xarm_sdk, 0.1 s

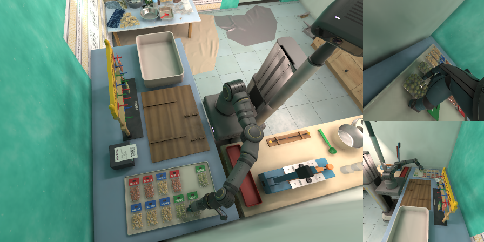R 391 503 16, 3 0 -100, 100 -3 3, 38, tips 13 5 104, 13 74 105, 5 36 62. Base. Camera 489 485 1001, -13 -42 -90, -97 23 3
arm.set_servo_cartesian([391.3, 503.1, 16.1, 178.3, 0.1, 88.6])
arm.set_gripper_position(398)
arm.move_thumb(13.1, 4.6, 103.8)
arm.move_index(12.6, 73.7, 105.1)
arm.move_middle(5.3, 36.2, 62.4)
base.move(0.0, 0.0, 0.0)

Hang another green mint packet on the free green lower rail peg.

arm.set_servo_cartesian([391.2, 503.1, 14.4, 178.3, 0.1, 88.5])
arm.set_gripper_position(329)
arm.move_thumb(13.1, 10.6, 104.8)
arm.move_index(12.6, 67.7, 105.1)
arm.move_middle(5.3, 36.2, 61.7)
